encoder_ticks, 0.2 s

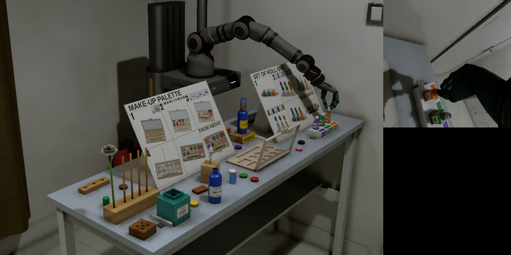R joints 2 62 17 61 1 20 -31, 683 118 102, 8 -4 -100, 87 49 5, 4, tips 13 30 104, 18 45 105, 4 49 105. Torso joints 561. Base. Camera 1522 -1814 739, -60 72 -34, 77 64 0
2075,2754,2238,2743,2055,2280,1700,4,13,30,104,18,45,105,4,49,105,561,0,0,2048

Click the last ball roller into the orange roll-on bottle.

2075,2753,2238,2743,2055,2280,1700,0,13,35,103,17,43,104,4,46,104,561,0,0,2048
